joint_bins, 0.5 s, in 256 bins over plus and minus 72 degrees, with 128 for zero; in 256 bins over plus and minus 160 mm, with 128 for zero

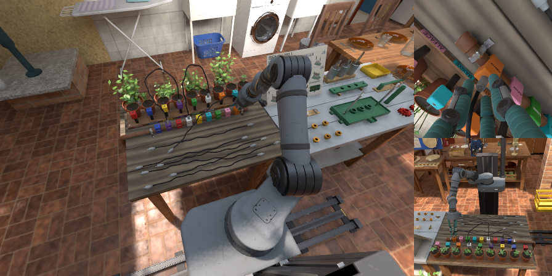R joints 64 -49 50 91 36 15 -147, 677 -248 83, 50 1 -87, -87 0 -50, 26. Torso joints 766. Base. Head -17 54. Camera 10 148 790, 56 -17 -81, -29 -96 0

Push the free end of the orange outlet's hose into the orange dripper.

125 134 104 146 114 138 138 53 128 128 128 128 128 128
